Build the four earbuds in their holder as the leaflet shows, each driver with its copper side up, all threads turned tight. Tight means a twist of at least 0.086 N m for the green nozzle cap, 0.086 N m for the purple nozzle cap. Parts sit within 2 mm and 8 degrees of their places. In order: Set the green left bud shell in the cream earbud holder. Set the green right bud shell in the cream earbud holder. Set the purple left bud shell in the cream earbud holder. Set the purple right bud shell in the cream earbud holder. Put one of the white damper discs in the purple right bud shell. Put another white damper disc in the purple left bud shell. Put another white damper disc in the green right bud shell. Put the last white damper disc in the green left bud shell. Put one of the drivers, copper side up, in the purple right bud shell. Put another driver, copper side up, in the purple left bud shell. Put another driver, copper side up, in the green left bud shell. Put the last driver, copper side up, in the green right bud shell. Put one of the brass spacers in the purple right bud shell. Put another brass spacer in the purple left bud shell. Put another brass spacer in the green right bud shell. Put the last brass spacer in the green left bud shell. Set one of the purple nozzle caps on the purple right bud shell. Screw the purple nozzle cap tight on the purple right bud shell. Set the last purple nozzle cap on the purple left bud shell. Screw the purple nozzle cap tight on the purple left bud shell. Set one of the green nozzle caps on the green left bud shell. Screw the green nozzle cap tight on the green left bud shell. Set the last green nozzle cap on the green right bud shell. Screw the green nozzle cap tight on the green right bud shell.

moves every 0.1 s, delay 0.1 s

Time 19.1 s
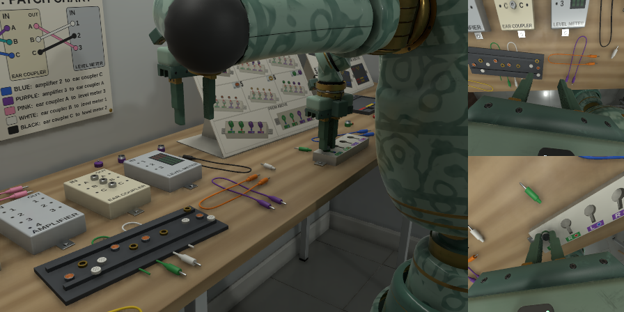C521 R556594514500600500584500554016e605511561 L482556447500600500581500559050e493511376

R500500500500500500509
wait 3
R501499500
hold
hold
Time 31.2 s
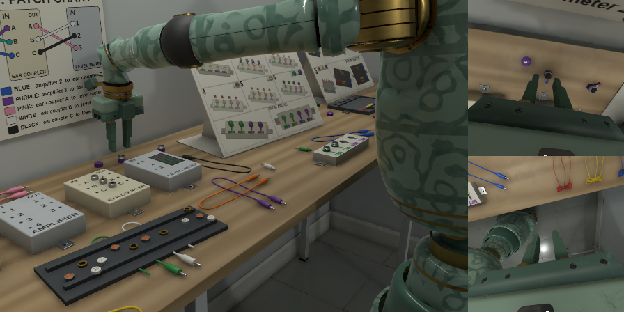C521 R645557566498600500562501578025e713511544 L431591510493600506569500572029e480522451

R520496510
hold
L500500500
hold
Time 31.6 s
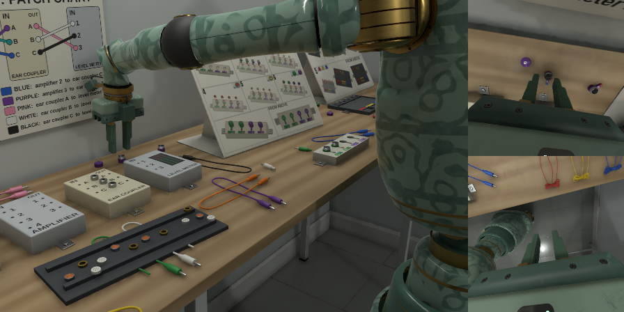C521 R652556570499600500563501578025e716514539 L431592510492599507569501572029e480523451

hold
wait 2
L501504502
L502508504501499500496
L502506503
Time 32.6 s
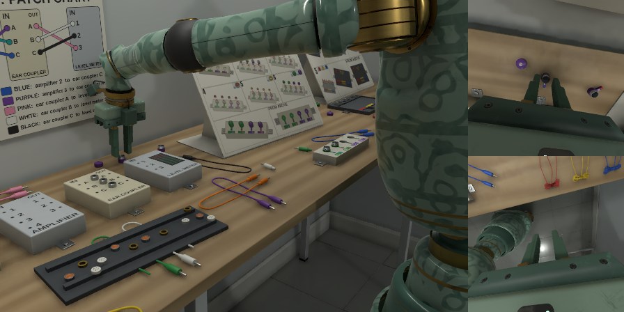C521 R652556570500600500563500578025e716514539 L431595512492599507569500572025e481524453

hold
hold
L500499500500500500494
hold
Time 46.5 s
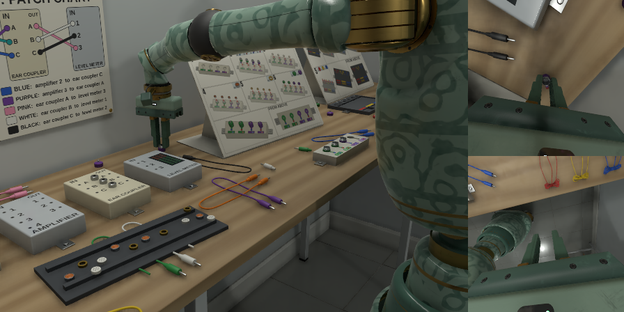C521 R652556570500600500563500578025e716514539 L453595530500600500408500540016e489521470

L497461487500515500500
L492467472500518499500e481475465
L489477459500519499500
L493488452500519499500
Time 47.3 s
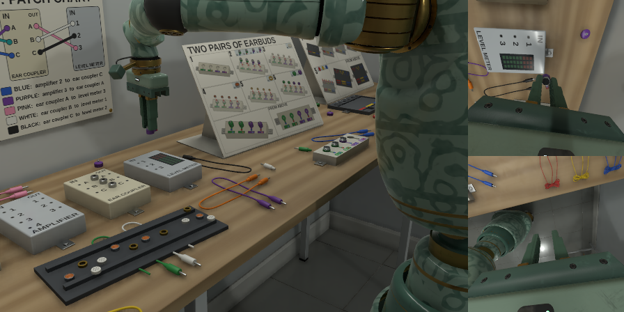C521 R651556570500600500563500578025e716514539 L453577506499600501439499579016e475506438

L554500506500519499500
L553500511500520499500
L552500513499520499500
L552500515499519499500
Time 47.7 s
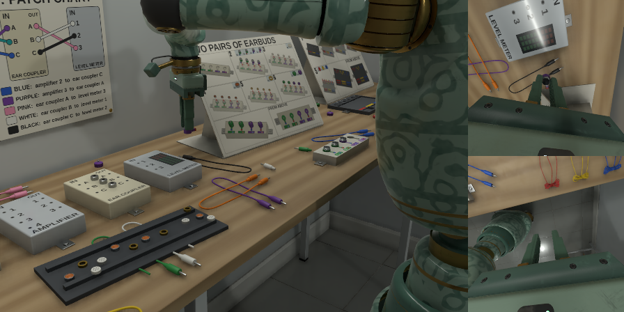C521 R652556570500600500563500578025e716514539 L476577507499600501465499594016e475505437

L552500516500519499500e505496524
L552500516500520499500
L551499517500520499500
L551500517500519499500
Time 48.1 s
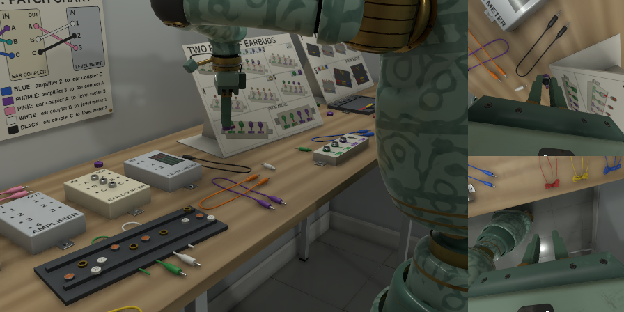C521 R652556570500600500563500578025e716514539 L498577514499600500494500600016e478504447

L551500517501519499500
L551499517501519500500
L551499517500519500500
L551499517500519499500
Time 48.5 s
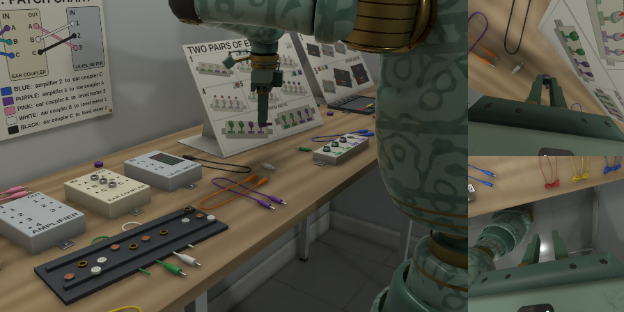C521 R651556570500600500563500578025e716514539 L521577521499600500523500597016e483504462

L550499517500519499500
L550500516501519499500
L551500516501519500500
L550499517501519500500
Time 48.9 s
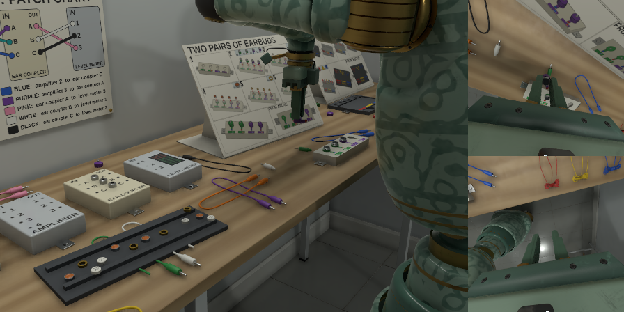C521 R652556570500600500563500578025e716514539 L543577528500600500550500586016e494505478

L550500517500519500500
L550504516500519499500
L548509516501519499500
L538516513501517500500
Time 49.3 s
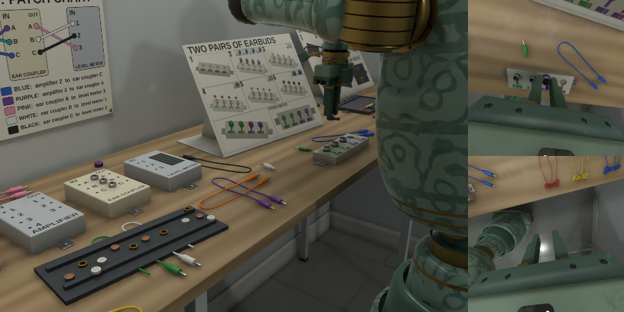C521 R652556570500600500563500578025e716514539 L568578536500600499576501565016e514509494

L527522508501514500500e524525512
L514524504501509500500
L504522501500504500500
L500513500
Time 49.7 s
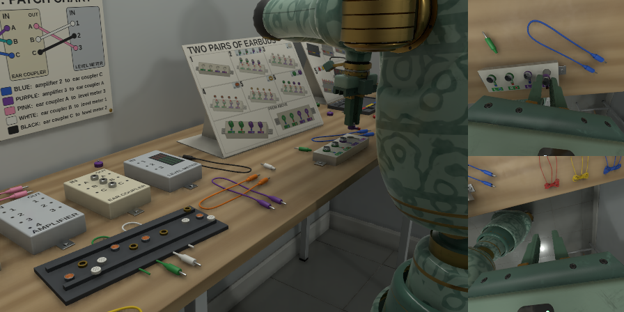C521 R652556570500600500563500578025e716514539 L578586539499600500586501551016e521516497

L499504500
hold
hold
hold
hold
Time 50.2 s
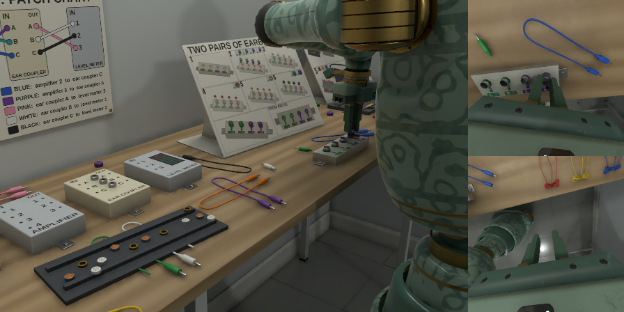C521 R652556570500600500563500578025e716514539 L578590539500600500586501551016e522519497

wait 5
L500499499
hold
hold
hold
L500501500497500495500
L499502500494500492500
L499503500495500494500
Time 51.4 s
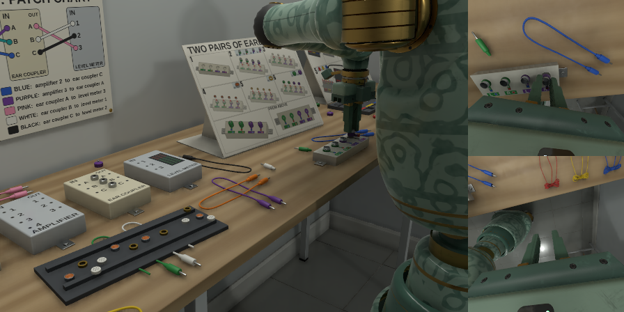C521 R652556570499600500563500578025e716514539 L578590539504600496586498551016e521519497

L500503500
L501501500501500501500
L500500500503500503500
L500500499504500505500
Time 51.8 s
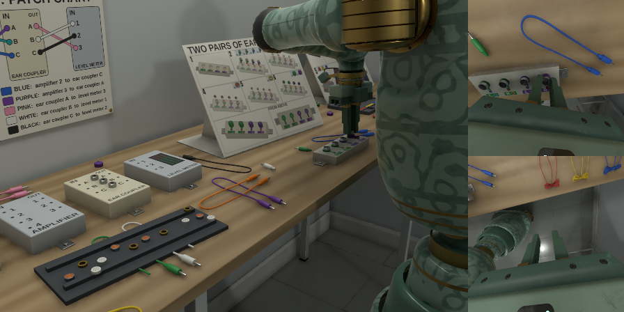C521 R652556570500600500563500578025e716514539 L578591540506600495586497551016e521522496

L501501499505500506500
L501503499503500504500
L500504499501500502500
hold
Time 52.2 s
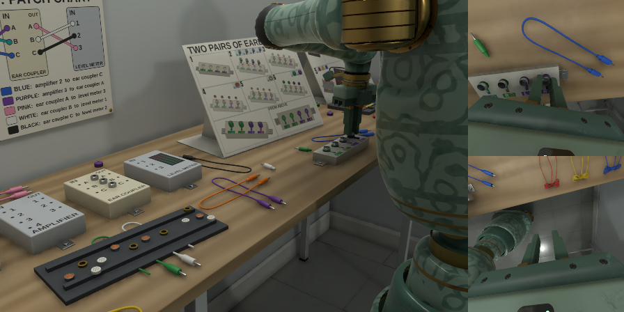C521 R652556570499600500563500578025e716514539 L578592539500600500586500551016e522520497

hold
L500500499
hold
L500500499500500500510
L500500499500500500509
hold
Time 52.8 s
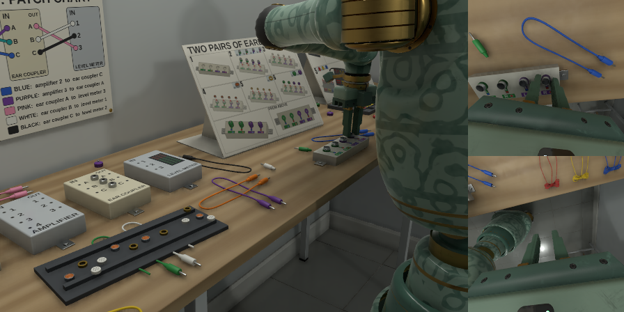C521 R652556570500600500563500578025e716514539 L578593539499600500586500551026e522520497

hold
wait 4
L499487499500500500497
L496475497
L486472489
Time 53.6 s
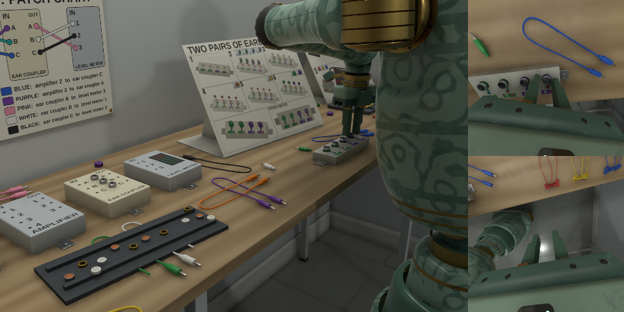C521 R652556570500600500563500578025e716514539 L578591539499600500586501551022e522519497

L476475479
L466482472
L461490467
L459496465
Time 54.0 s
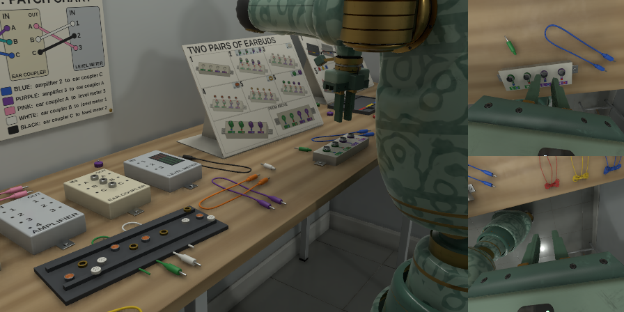C521 R652556570499600500563500578025e716514539 L568580532499600501586500551022e510510491

L459499464e461500464
L459501464
L458501464
L458500464499500500500
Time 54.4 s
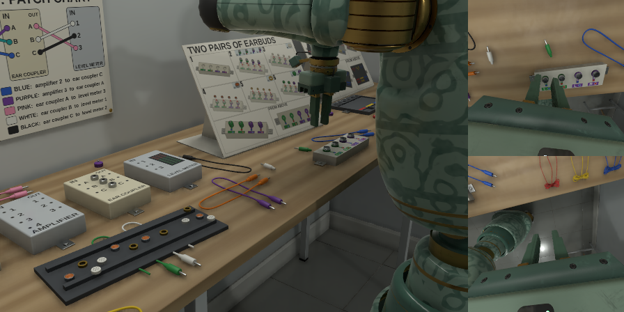C521 R652556570499600500563500578025e716514539 L550579517500600501586500551022e492509476

L459500464
L460501463
L460501462499499500500
L461500461
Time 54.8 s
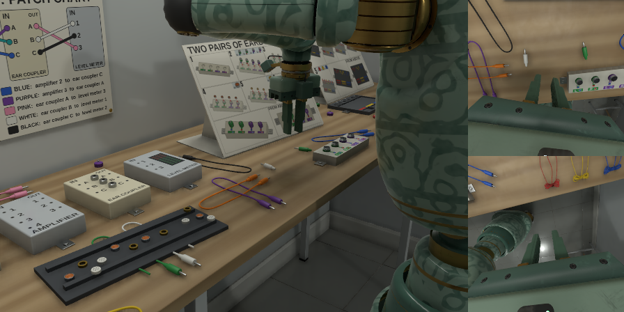C521 R652556570499600500563500578025e716514539 L532579502500600501586500551022e480509454

L461500460
L463500459
L465500458
L467500457
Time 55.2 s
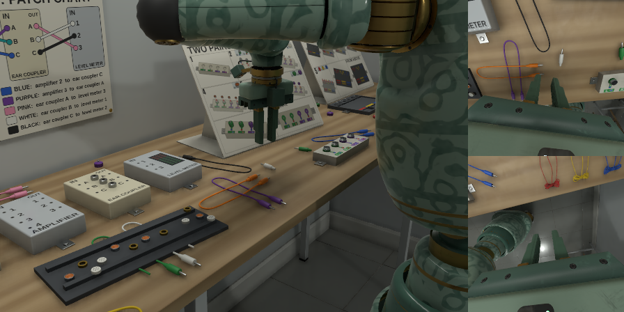C521 R652556570499600500563500578025e716514539 L515579485500600501586499551022e474509426

L469501455
L472501452
L475500450498500500500
L480500449
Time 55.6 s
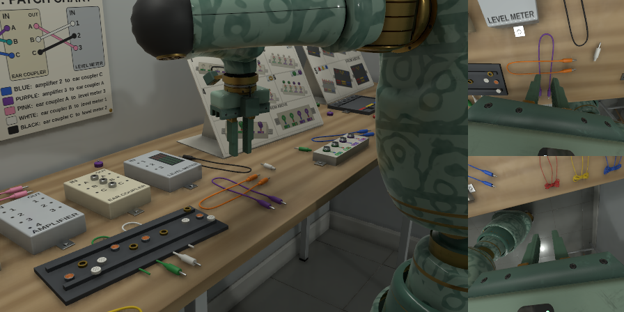C521 R652556570499600500563500578025e716514539 L502579466500600501586499551022e480511397

L484502448
L485506447
L487510449
L490518459e533504470
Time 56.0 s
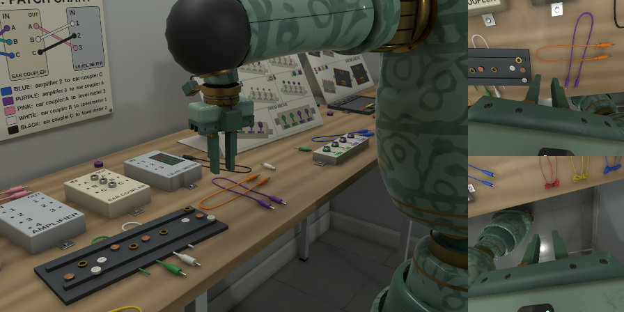C521 R652556570499600500563500578025e716514539 L493580444500600501586500551022e495511373

L493524471
L496525484
L498522493
L500513498
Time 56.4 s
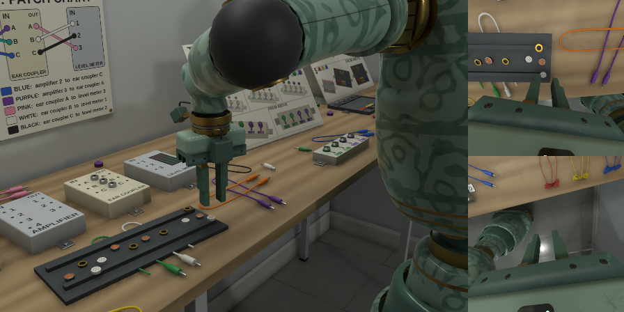C521 R652556570500600500563500578025e716514539 L490590431500600500586500551022e505512364

hold
hold
hold
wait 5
L498501499
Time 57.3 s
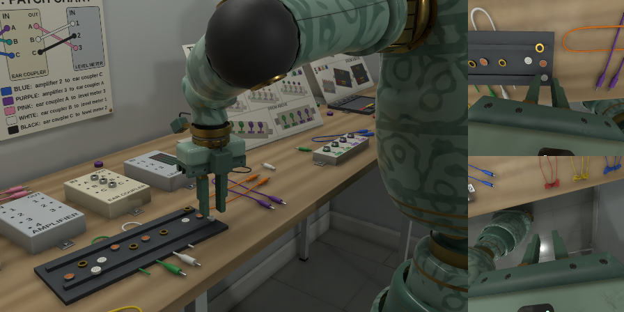C521 R652556570500600500563500578025e716514539 L490593431500600500586500551022e504512364

L497503498500500500497
hold
L500501499
L500502500
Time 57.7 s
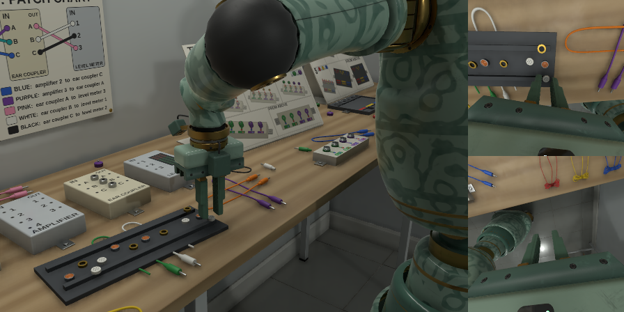C521 R652556570500600500563500578025e716514539 L489594430500600500586500551019e504512365

L500504500
R500500500 L500503500
hold
L500500499
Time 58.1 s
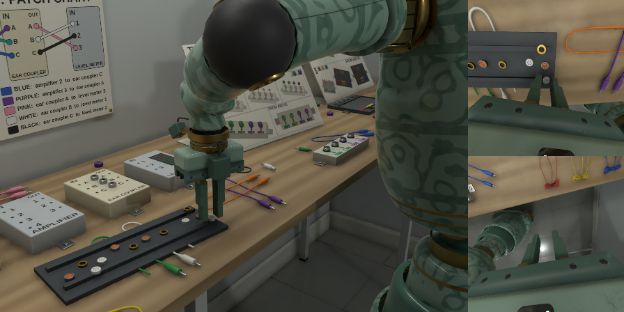C521 R652556570500600500563500578025e716514539 L489595431500600500586500551019e503512365

L500500499500500500497
hold
hold
hold
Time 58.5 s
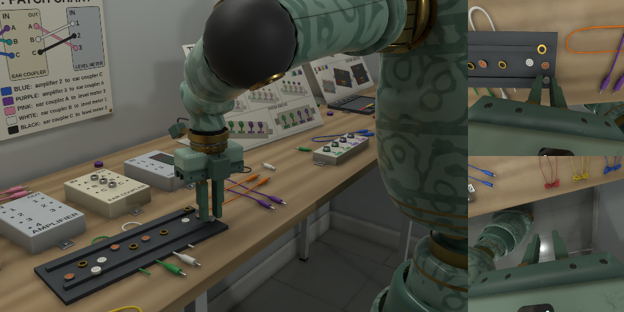C521 R652556570500600500563500578025e716514539 L489595430500600500586500551016e503512365

L500500500500500500497
hold
hold
hold
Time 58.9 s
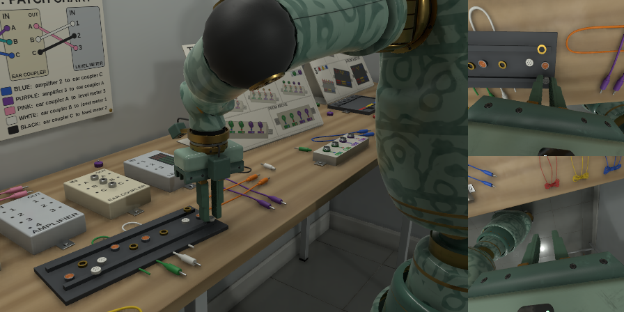C521 R652556570500600500563500578025e716514539 L489595430500600500586500551014e503512365

L501487500e506501495
L501474503500499500500e507501495
L503469513501498500500e498499503
L506470526500497500500e483496513
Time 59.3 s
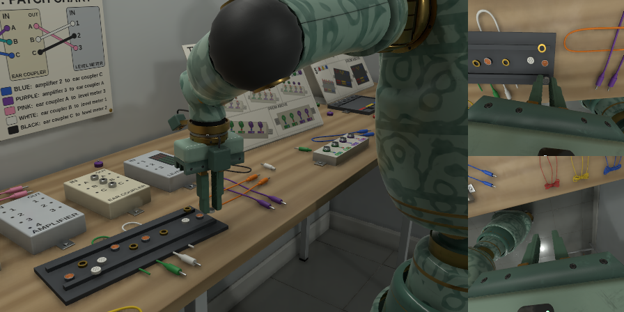C521 R652556570500600500563500578025e716514539 L489588431500600500585500552014e505512364

L510477539500496500500e468498529
L513486548500497500500
L514493552500497500500
L516497552500496500500
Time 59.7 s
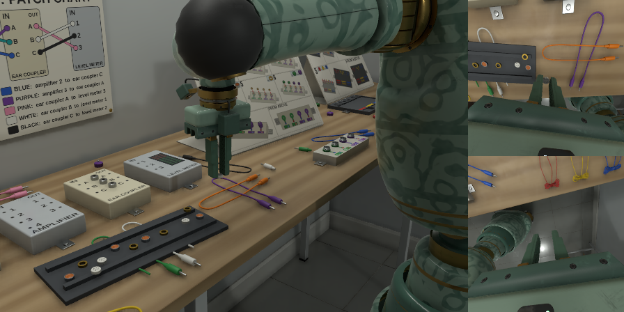C521 R652556570500600500563500578025e716514539 L493580446499600500583500556014e493512375

L520499551501496500500
L524500549501497500500
L528500547501497499500
L531499545501497499500e485495563
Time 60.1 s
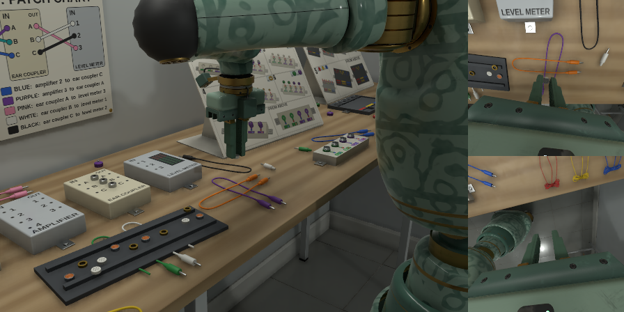C521 R652556570500600500563500578025e716514539 L504579470499600500579501561014e476511408

L533499543501496500500e491496564
L534499542501496500500e498497565
L537500540501497500500
L538500539501497500500
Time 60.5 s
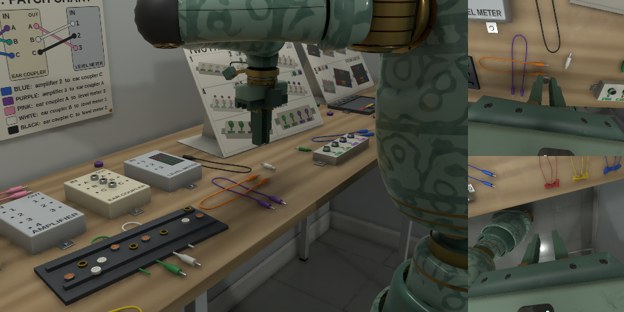C521 R652556570500600500563500578025e716514539 L517579487500600500576501565014e474510430

L539500538501497500500
L540499537501496499500
L541499536501496499500
L542499536501497500500
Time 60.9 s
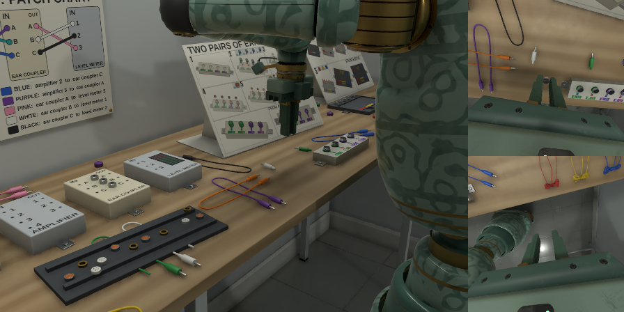C521 R652556570500600500563500578025e716514539 L534579503500600499573501569014e481508457

L542500535501497500500
L542500535501497499500
L542499535501496499500e535504539
L541499535501496500500
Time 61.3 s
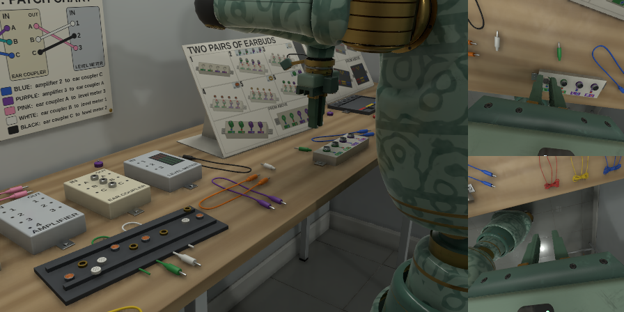C521 R652556570500600500563500578025e716514539 L552580518500600499569501572014e494507478

L541502535501497500500
L540505534501497499500
L535511529501497499500
L527516523501498500500
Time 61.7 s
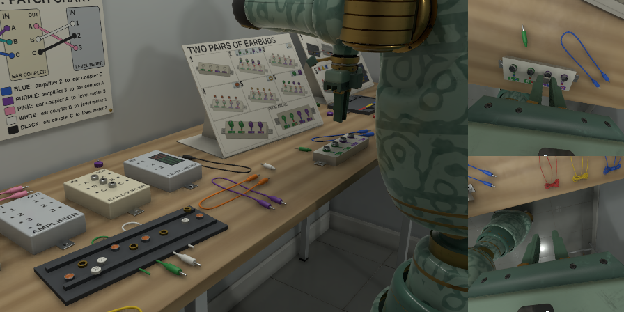C521 R652556570500600500563500578025e716514539 L570581533500600499565501576014e512509493

L515519514502499500500
L506520505
L501513501
hold
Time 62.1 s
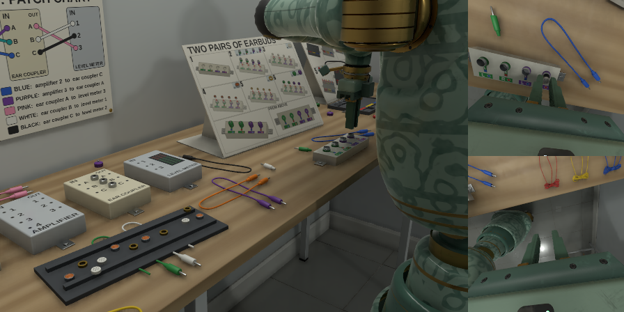C521 R652556570500600500563500578025e716514539 L578588539500600500563501577014e522515498

L500500500500499500500
hold
hold
hold
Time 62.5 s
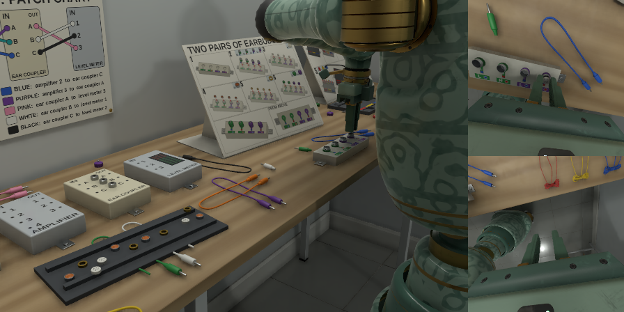C521 R652556570500600500563500578025e716514539 L578590539500600500563500578014e522516498

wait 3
L500501499
L500502499
L500503499
L500504500
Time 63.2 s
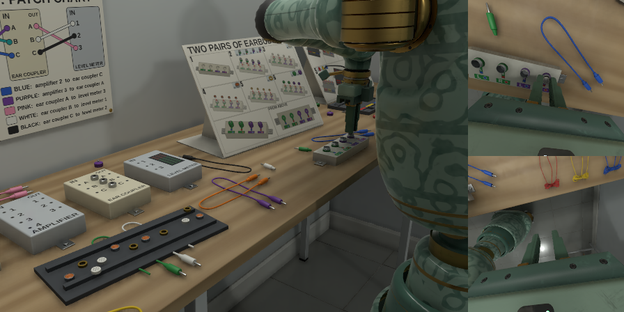C521 R652556570500600500563500578025e716514539 L578590539500600500563500578014e522516498

L500503500
hold
hold
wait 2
L500500500500500500503
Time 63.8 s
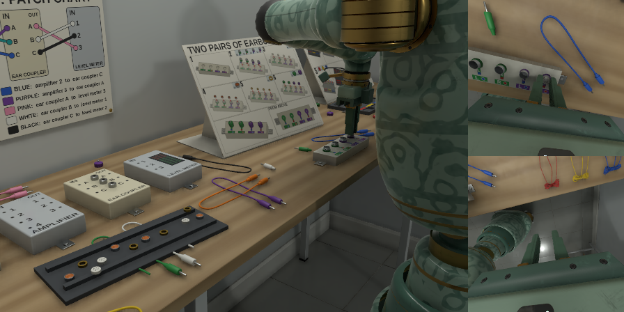C521 R652556570500600500563500578025e716514539 L578591539500600500563500578014e522517497

hold
L500499499500500500503
L500499499
hold
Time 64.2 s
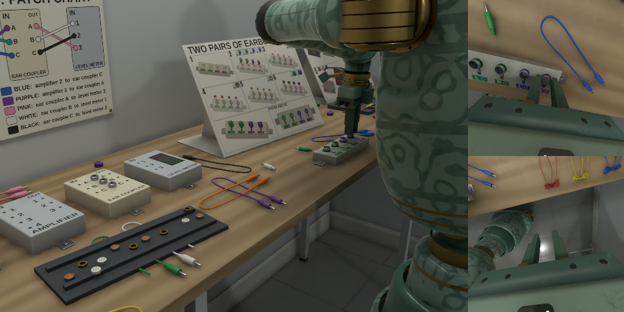C521 R652556570500600500563500578025e716514539 L578591539500600500563500578020e522517498

hold
L499487499
L496475495500501500500
L485474485e479483491
L474479474500502500500e467485483
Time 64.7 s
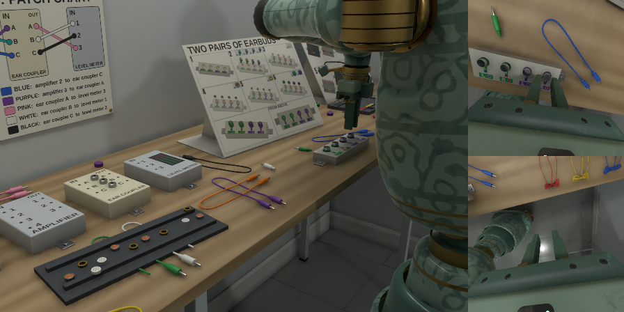C521 R652556570500600500563500578025e716514539 L577586539500600500563500578020e521513497

L465486467500503500500e459488475
L461492463499503500500e458492470
L460497461499502500500
L460500460499502500500
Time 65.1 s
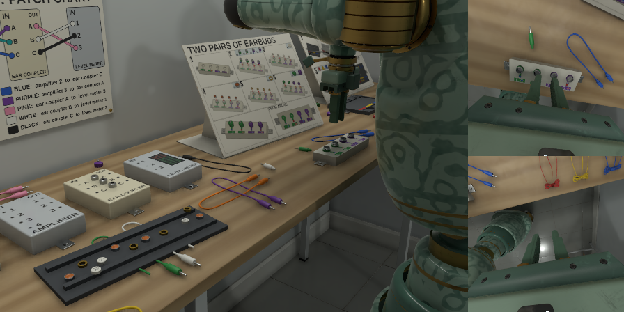C521 R652556570499600500563500578025e716514539 L563579526500600501566500575020e504508487

L460500460499503500500
L459500460499503500500
L459500460499503500500e469503450
L459501460499503500500e473504446
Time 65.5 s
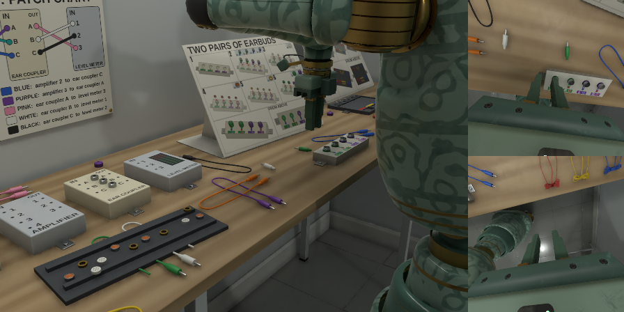C521 R652556570499600500563500578025e716514539 L545579509500600501569499573020e487507469

L460501460498503500500e477503443
L460500460499502501500
L459500460499502501500
L459500460499503500500
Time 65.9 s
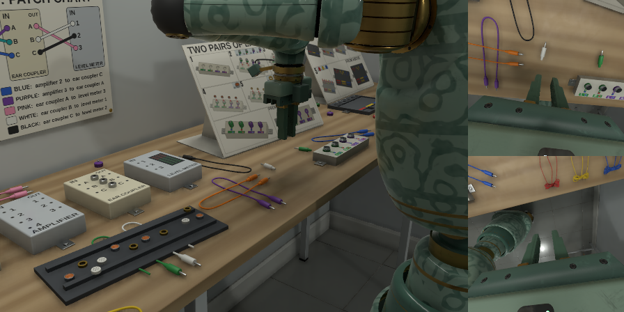C521 R652556570499600500563500578025e716514539 L528579492500600501572499570020e476509443

L460501460499503500500
L461501459499503500500
L461500458
L461500458499502501500
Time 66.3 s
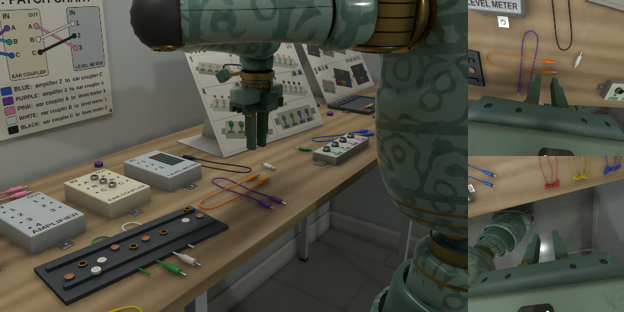C521 R652556570499600500563500578025e716514539 L510579476501600501575499567020e475510413

L462501458499503501500
L463501457499503500500
L464500456499503500500
L466501454499503500500
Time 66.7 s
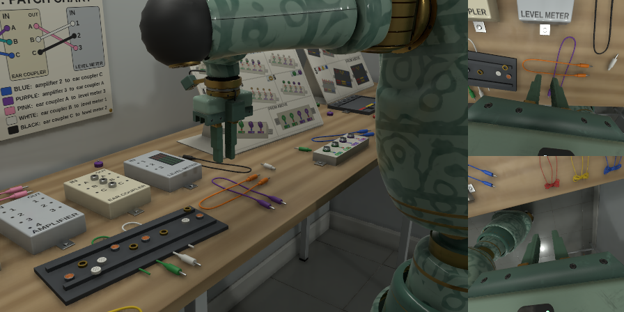C521 R652556570499600500563500578025e716514539 L493579458500600501577499564020e485511386

L472503451e532504460
L478507451499502501500e534505464
L485518460499503501500e525506477
L491527473499502500500
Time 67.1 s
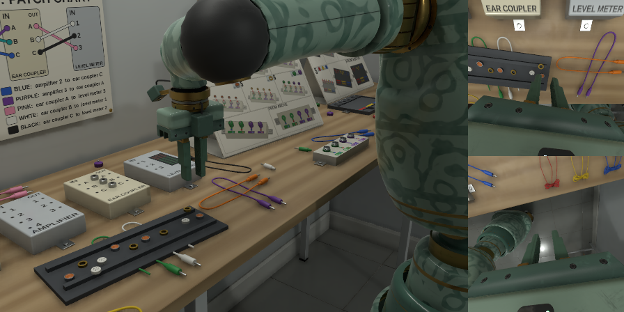C521 R652556570499600500563500578025e716514539 L480581438500600501579499561020e499513369

L496528486499501500500
L499524495
L500514498
hold
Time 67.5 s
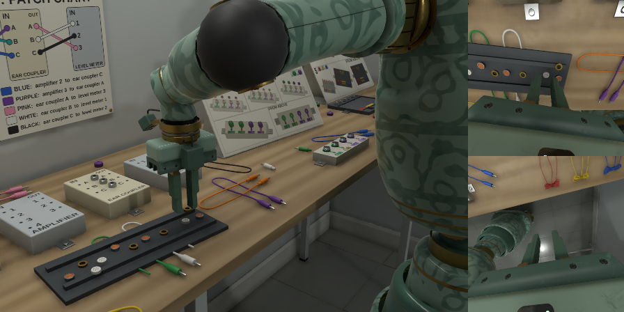C521 R652556570500600500563500578025e716514539 L478592431500600500581500559020e501514367

hold
hold
hold
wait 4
L500504501
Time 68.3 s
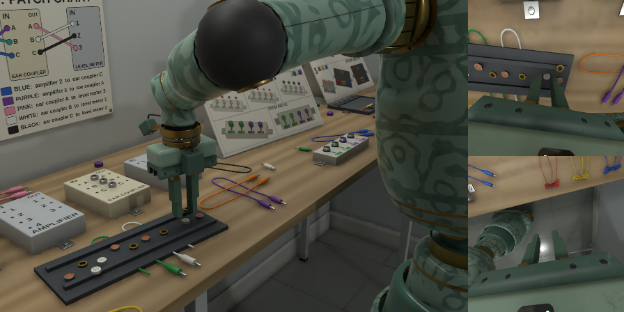C521 R652556570500600500563500578025e716514539 L478593431500600500581500559020e501513367

L500509501
L500509500500501500500
L500506500
hold
